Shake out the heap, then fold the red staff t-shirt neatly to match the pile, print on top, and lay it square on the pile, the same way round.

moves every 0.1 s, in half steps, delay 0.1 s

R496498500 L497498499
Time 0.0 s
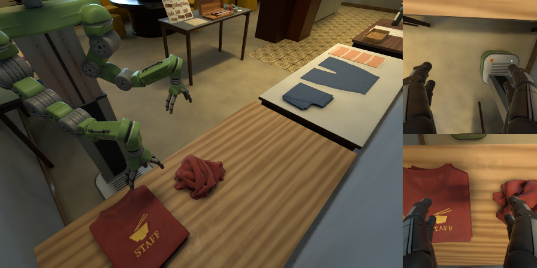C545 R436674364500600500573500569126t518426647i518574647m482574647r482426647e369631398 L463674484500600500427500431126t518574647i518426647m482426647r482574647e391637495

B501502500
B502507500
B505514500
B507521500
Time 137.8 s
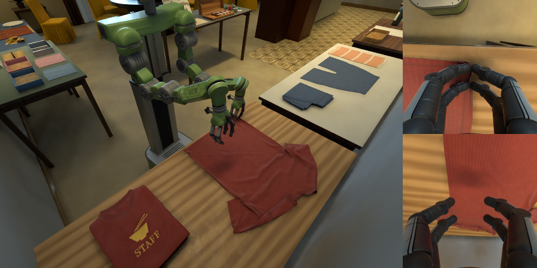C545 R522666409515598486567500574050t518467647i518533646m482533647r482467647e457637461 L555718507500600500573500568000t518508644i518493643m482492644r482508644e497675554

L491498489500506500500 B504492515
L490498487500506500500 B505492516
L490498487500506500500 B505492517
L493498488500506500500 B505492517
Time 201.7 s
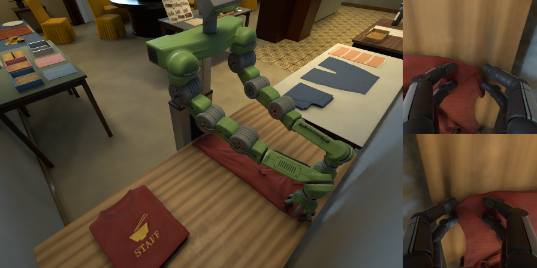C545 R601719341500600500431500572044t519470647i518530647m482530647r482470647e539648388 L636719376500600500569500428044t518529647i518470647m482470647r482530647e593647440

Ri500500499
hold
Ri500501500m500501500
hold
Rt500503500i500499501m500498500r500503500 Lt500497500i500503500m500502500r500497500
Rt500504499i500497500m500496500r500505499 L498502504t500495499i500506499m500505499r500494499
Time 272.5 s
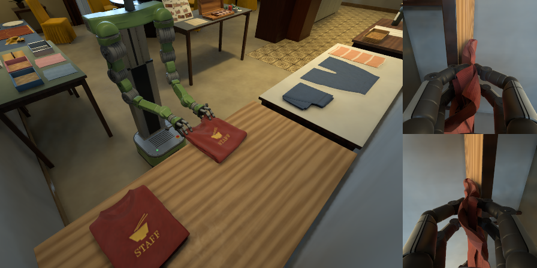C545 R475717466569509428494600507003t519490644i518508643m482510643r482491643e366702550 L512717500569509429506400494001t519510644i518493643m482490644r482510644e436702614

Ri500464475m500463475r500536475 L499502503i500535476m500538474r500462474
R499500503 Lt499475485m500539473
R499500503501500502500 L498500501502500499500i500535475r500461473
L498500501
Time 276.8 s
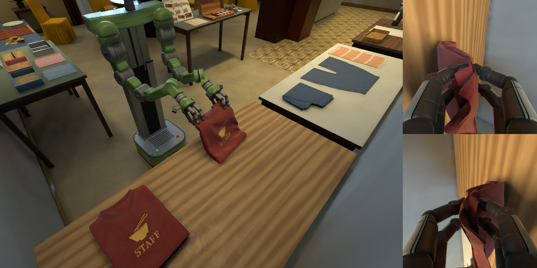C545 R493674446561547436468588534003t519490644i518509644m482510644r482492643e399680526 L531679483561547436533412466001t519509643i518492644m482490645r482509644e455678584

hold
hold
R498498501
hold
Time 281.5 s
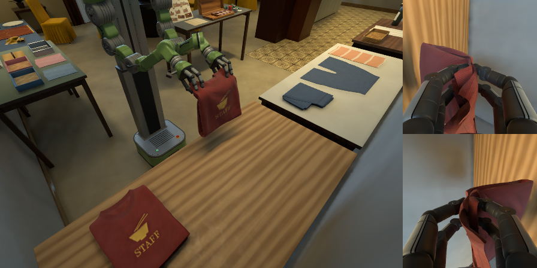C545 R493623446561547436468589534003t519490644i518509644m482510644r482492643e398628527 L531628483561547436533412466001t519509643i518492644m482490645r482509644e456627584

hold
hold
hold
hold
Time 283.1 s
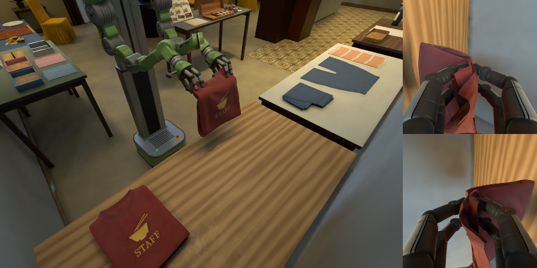C545 R493623446561546436468589533003t519490644i518509644m482510644r482492643e398628526 L531628482561547436533412466001t519509643i518492644m482490645r482509644e455627583

B507480500
B509474501
B510469501
B512464501
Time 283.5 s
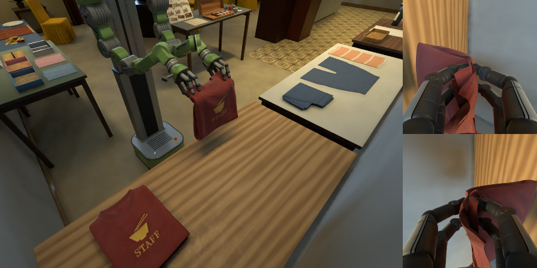C545 R488623437561547436468589533003t519490644i518509644m482510644r482492643e394628518 L527628473561547436533412466001t519509643i518492644m482490645r482509644e451627575

B513460500
B515456500
B516452501
B517448501
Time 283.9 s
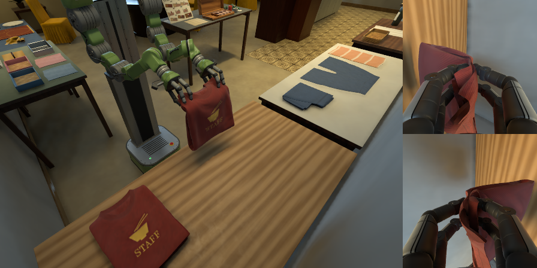C545 R480623420561546436468589533003t519490644i518509644m482510644r482492643e386628502 L518627456561547436533412466001t519509643i518492644m482490645r482509644e443627559

B518445501
B520441501
B520439501
B521438501
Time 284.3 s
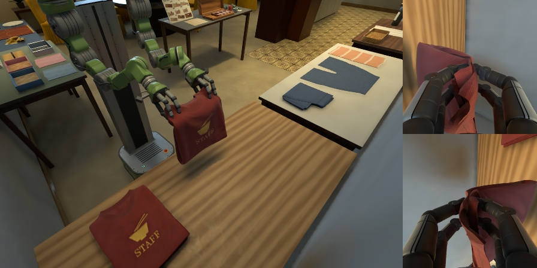C545 R468623397561546436468589533003t519490644i518509644m482510644r482492643e374628479 L506628433561547437533412466001t519509643i518492644m482490645r482509644e431627537

B521436501
B522435501
B521435501
B522434501
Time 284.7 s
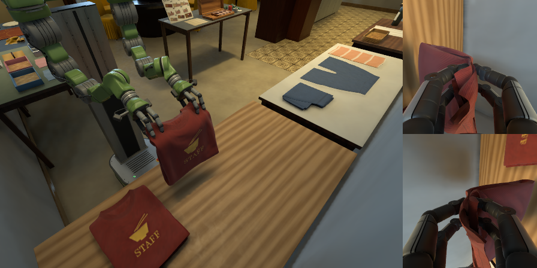C545 R455623370561547436468589533003t519490644i518509644m482510644r482492643e361628453 L492628407561547437533412466001t519509643i518492644m482490645r482509644e417627511

B522434501
B521436501
B521438501
B520439501
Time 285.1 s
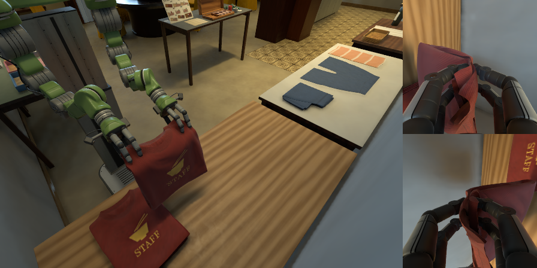C545 R441623343562547437467588533003t519490644i518509644m482510644r482492643e347628426 L479628380561547437533412466001t519509643i518492644m482490645r482509644e403627484

B519441501
B519444501
B518448500
B516451500
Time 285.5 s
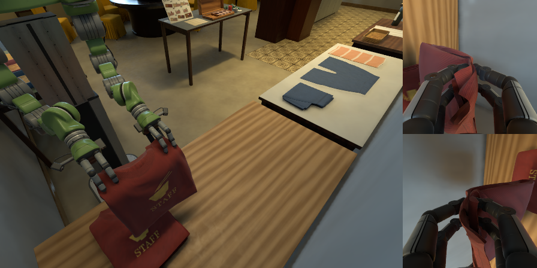C545 R431623323562547437467589533003t519490644i518509644m482510644r482492643e335628402 L468628360562547437533412466001t519509643i518492644m482490645r482509644e391627460

B515454501
B514459501
B512463501
B510468500
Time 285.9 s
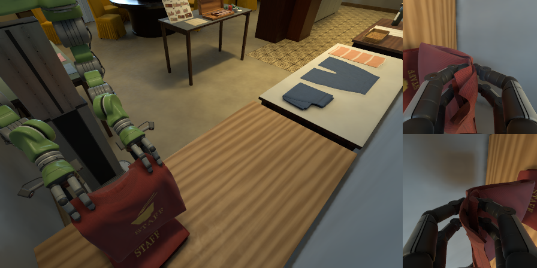C545 R420623301562547437467589533003t519490644i518509644m482510644r482492643e325628383 L458628338562547437533412466001t519509643i518492644m482490645r482509644e381627441

B509473500
B507479500
L501498506 B505484501
B504489501
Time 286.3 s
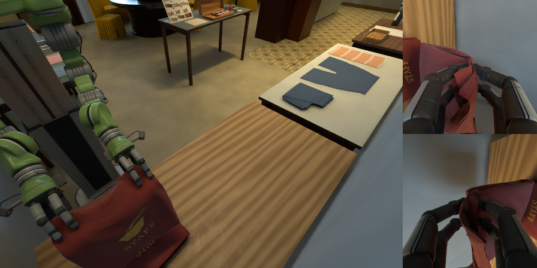C545 R415623291562547437467588533003t519490644i518509644m482510644r482492643e319628371 L452628328562547437533412466001t519509643i518492644m482490645r482509644e376627429

hold
hold
hold
hold
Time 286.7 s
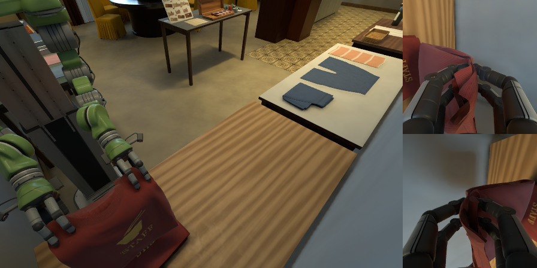C545 R415623290562547437467589533003t519490644i518509644m482510644r482492643e318628369 L452628327562547437534412466001t519509643i518492644m482490645r482509644e374627427

hold
hold
hold
hold
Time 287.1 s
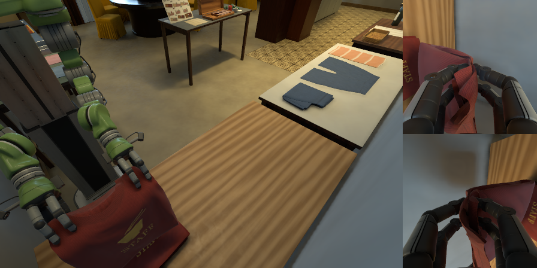C545 R415623290562547437467589533003t519490644i518509644m482510644r482492643e318628369 L452628327562547437534412467001t519509643i518492644m482490645r482509644e375627427

hold
hold
hold
hold
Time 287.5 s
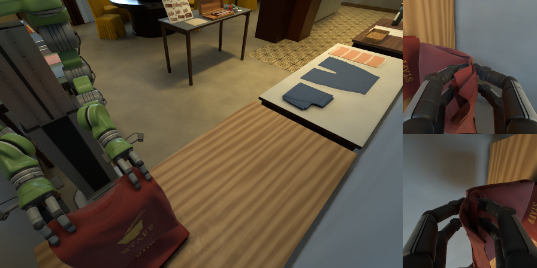C545 R415623290562547437467589533003t519490644i518509644m482510644r482492643e318628369 L452628327562547437534412467001t519509643i518492644m482490645r482509644e374627427

hold
R510502494 L509504495
R524508485 L520508490
R530510484 L526510489
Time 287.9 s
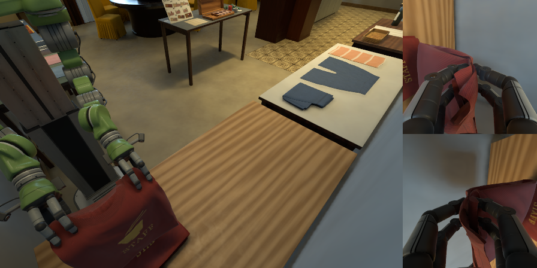C545 R416623289562547437467589533003t519490644i518509644m482510644r482492643e319628368 L453628327562547437534412467001t519509643i518492644m482490645r482509644e375626426

R528510485 L524512490
R525510487500498500500 L521514492
R520510490 L519510493499498498500
R517510490 L517512494
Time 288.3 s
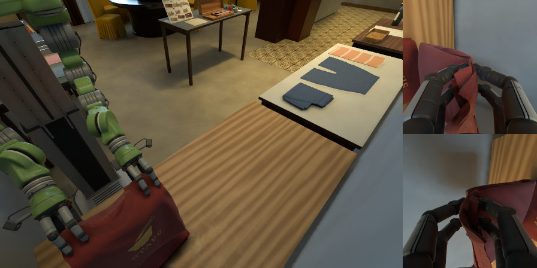C545 R423627285562547438467588533003t519490644i518509644m482510644r482492643e324625365 L460632324562547438534412467001t519509643i518492644m482490645r482509644e378625424

R517512490 L515512493
R516514492 L513514494
R515516493 L513516494
R515516493 L514518496
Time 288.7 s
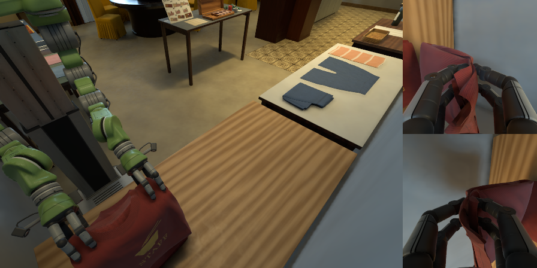C545 R428630283563547438467588533003t519490644i518509644m482510644r482492643e326624363 L463635322563547438533412467001t519509643i518492644m482490645r482509644e380624422

R513516494500498500500 L511516498
R510516496 L508516498
R505516497 L506516499
R503516498 L504518500502498499500
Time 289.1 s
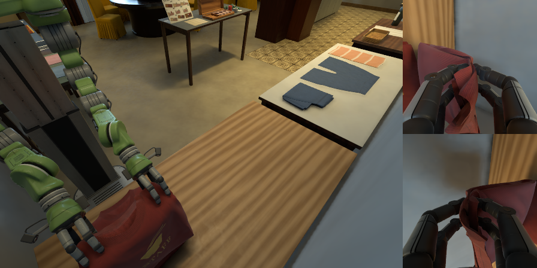C545 R431634281563547438466588533003t519490644i518509644m482510644r482492643e328623362 L466639320563547438533412467001t519509643i518492644m482490645r482509644e382624421

R503518501 L503520501
R501518502 L501518502
R499518503 L500520504
R498522504 L498522504
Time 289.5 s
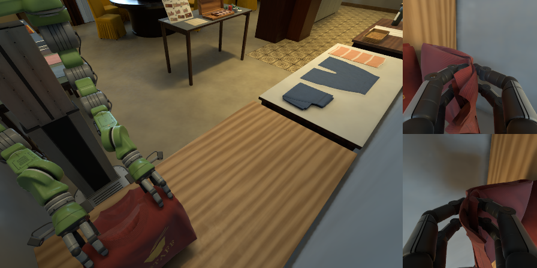C545 R432639281563547438466588533003t519490644i518509644m482510644r482492643e329623362 L467644320563547439534412467001t519509643i518492644m482490645r482509644e382625421

R496524505 L498524504
R496524505 L496526505
R496524505 L496526505
R494524506 L496522505
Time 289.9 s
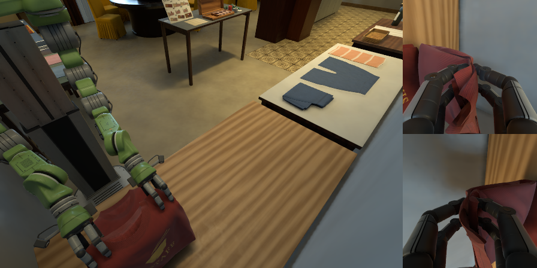C545 R432644282563547438466588533003t519490644i518509644m482510644r482492643e328625363 L467650321563547439534412467001t519509643i518492644m482490645r482509644e382627422

R493520507 L496518505
R491516508 L494518506
R490516511 L493518507
R488516512 L490516511
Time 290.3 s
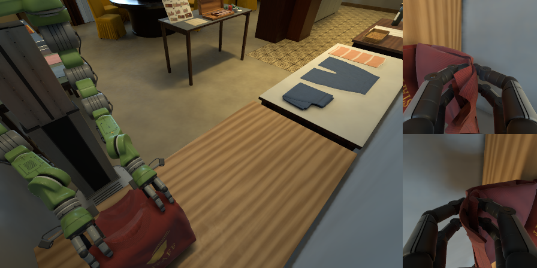C545 R430649283563547438466588533003t519490644i518509644m482510644r482492643e326627364 L466655322563547439534412467001t519509643i518492644m482490645r482509644e381628423

R485516514 L488514512
R484514517 L487514513
R483512518 L486512516
R479514520 L483512518
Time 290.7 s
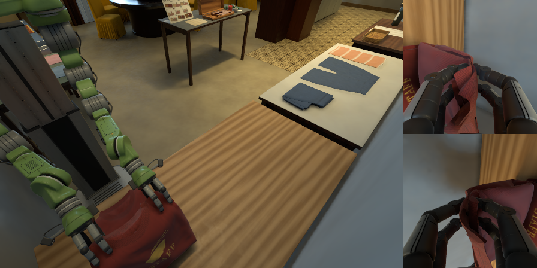C545 R428653286563547438466588533003t519490644i518509644m482510644r482492643e324630366 L464658324563547439534412467001t519509643i518492644m482490645r482509644e379630425

R480512521 L483512518
R479510523 L481512519
R479508523 L483508518
R485504514 L488504512
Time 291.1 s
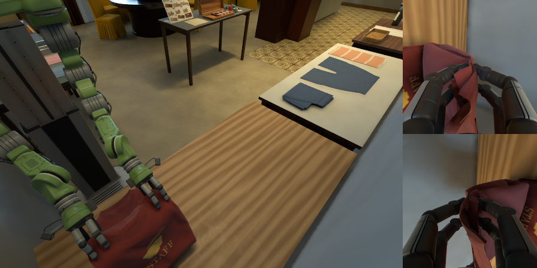C545 R423656290563547438466588533003t519490644i518509644m482510644r482492643e319634370 L460661327563547439534412467001t519509643i518492644m482490645r482509644e376633428

L494498506
hold
hold
hold
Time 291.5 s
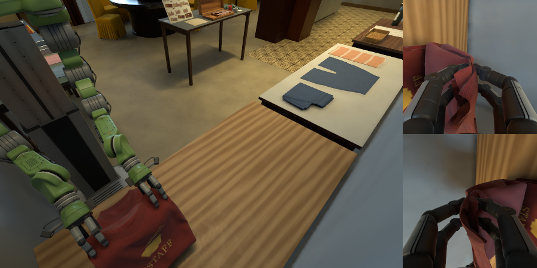C545 R422656291563547438466588533003t519490644i518509644m482510644r482492643e317635371 L459662328563547439534412467001t519509643i518492644m482490645r482509644e375634430

hold
hold
hold
hold
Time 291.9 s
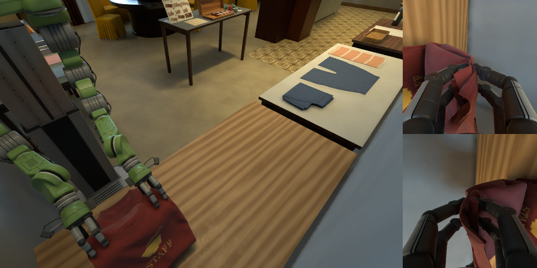C545 R422656291563547438466588533003t519490644i518509644m482510644r482492643e317635371 L460662328563547439534412467001t519509643i518492644m482490645r482509644e375634430

hold
hold
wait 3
R492506510 L493504507
R484514517 L487512513
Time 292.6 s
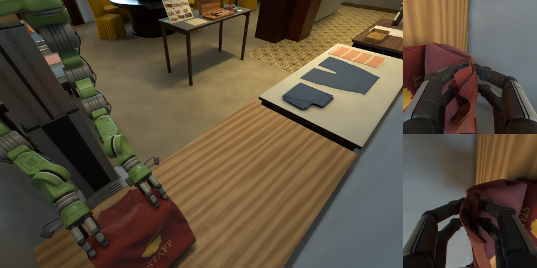C545 R422656291563547438466588533003t519490644i518509644m482510644r482492643e317635371 L459662328563547439534412467001t519509643i518492644m482490645r482509644e375634430

R481516519 L484514517
R481514519 L484512517
R481514519 L483514515
R483516518 L483514515
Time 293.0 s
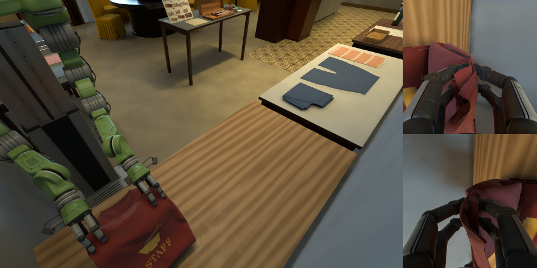C545 R418660295563547438466588533003t519490644i518509644m482510644r482492643e314638374 L456665331563547439534412467001t519509643i518492644m482490645r482509644e372637433

R483516515 L483514515
R482518516 L485514514
R483516518 L484514517
R483516518500498500500 L484514517
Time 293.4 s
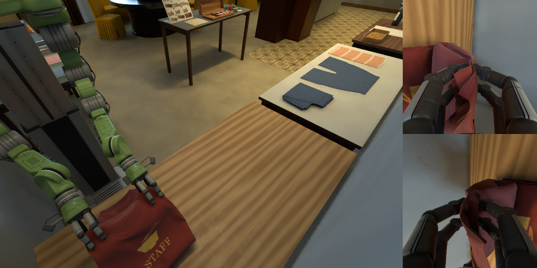C545 R415664298563547438466588533003t519490644i518509644m482510644r482492643e309640377 L453669334563547439534412467001t519509643i518492644m482490645r482509644e370639436

R483518518 L484516517
R483516518 L483514515498500501500
R483516518 L483514515
R483516518 L484514517
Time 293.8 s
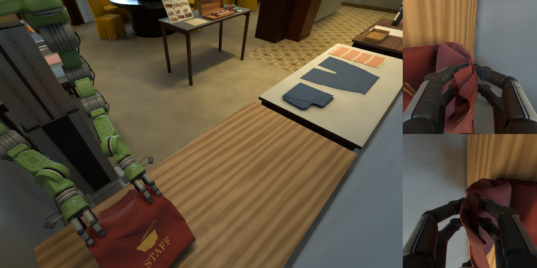C545 R411668302564547439466588533003t519490644i518509644m482510644r482492643e305642379 L450672337563547438534412467001t519509643i518492644m482490645r482509644e367641440

R483518518 L484516517
R483518518 L484514517
R483518518 L484514517
R484516517 L484516517
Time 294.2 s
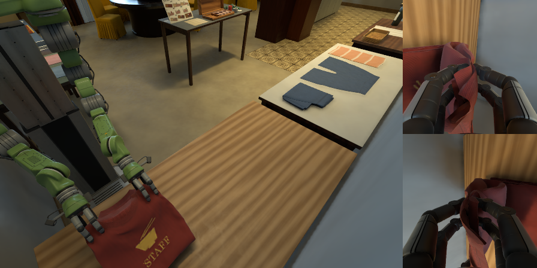C545 R408672305564547439466588532003t519490644i518509644m482510644r482492643e301644382 L447675340563547438534412467001t519509643i518492644m482490645r482509644e365642443

R483518518 L484514517
R482518516 L484514517
R482518516 L483514515
R483518518 L482516516
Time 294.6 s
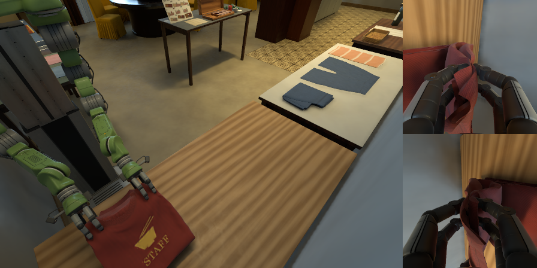C545 R404677308564547439466588532003t519490644i518509644m482510644r482492643e297646385 L443679344563547438534412467001t519509643i518492644m482490645r482509644e362644447

R484516517 L483514518
R484518517 L483516518
R484518517 L484516517
R483518518 L484516517
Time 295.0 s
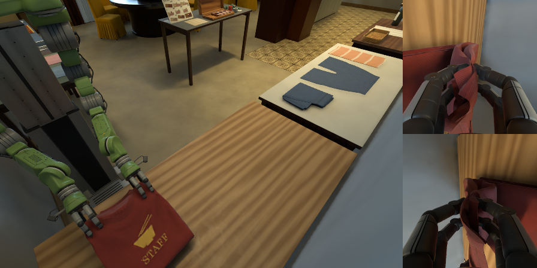C545 R401680311564547439466588533003t519490644i518509644m482510644r482492643e294647387 L440683347563547438534412467001t519509643i518492644m482490645r482509644e359645450

R483518518 L483516518
R484518517 L484516517
R484518517 L484516517
R483518515 L484516517
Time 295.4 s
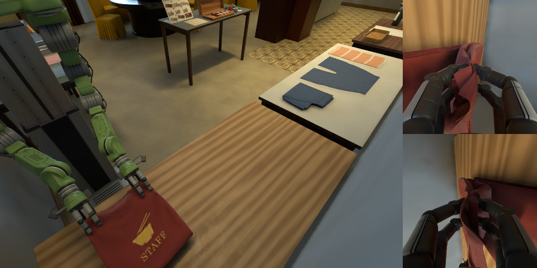C545 R398685315564547439466588532003t519490644i518509644m482510644r482492643e290648389 L437687350563547438534412467001t519509643i518492644m482490645r482509644e357646454

R484518517503500501500 L484514517
R483518518 L483516518
R483518518 L483516518
R483518515 L482514516
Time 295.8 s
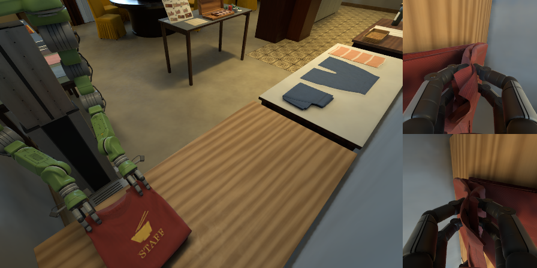C545 R394690319563548439466588534003t519491644i518509644m482510644r482492643e286648391 L433691354563547438534412467001t519509643i518492644m482490645r482509644e355647457

R483518515 L482516516503500501500
R484520517501500502500 L484516517
R484520517 L484516517
R485518514 L484516517
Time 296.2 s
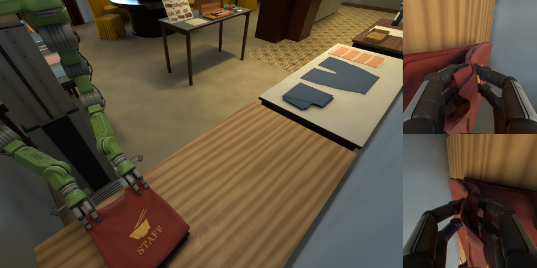C545 R391694322563549439465587534003t519491644i518509644m482510644r482492643e283649393 L430695357563548439534412466001t519509643i518492644m482490645r482509644e353647460

R490510511 L490510511
L496502505
hold
L498498501
hold
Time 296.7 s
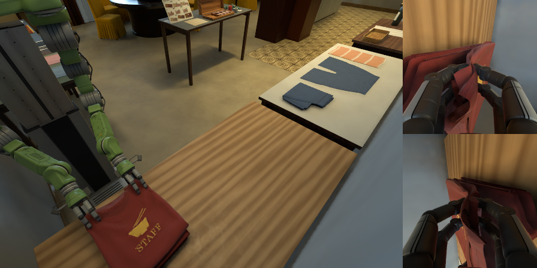C545 R389696323563549439465587534003t519491644i518509644m482510644r482492643e281649394 L428697359563548439534412466001t519509643i518492644m482490645r482509644e352648462

hold
R498498501
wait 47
R501504502501500502500 L502502503501500502500
R502508503502500503500 L503506505503500505500
R503508505505500504500 L503506505505500504500
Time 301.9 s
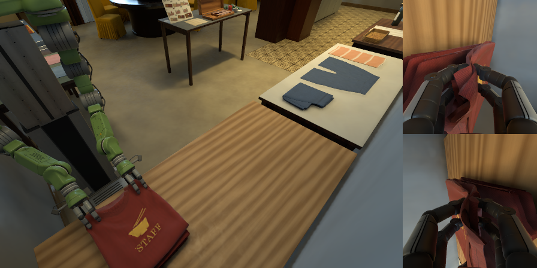C545 R389697323563549439465587534003t519491644i518509644m482510644r482492643e282649393 L428697359563549439535413466001t519509643i518492644m482490645r482509644e352648462

R505506504505500504500 L503506505505500504500
R504506502503500505500 L505506504505500504500
R502506503505500504500 L503504505505500504500
R501504502505500504500m500461473 L502502503505500504500
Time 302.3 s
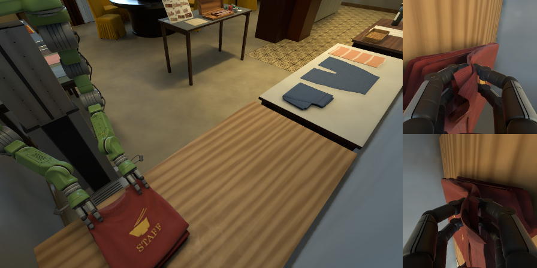C545 R390699324561553441462585537003t519491644i518509644m482511644r482493643e284649393 L429699360561553441538415463001t519509643i518492644m482490645r482509644e352647461

R499502503503500505500 L499502503505500504500
R499500503502500503500
hold
hold
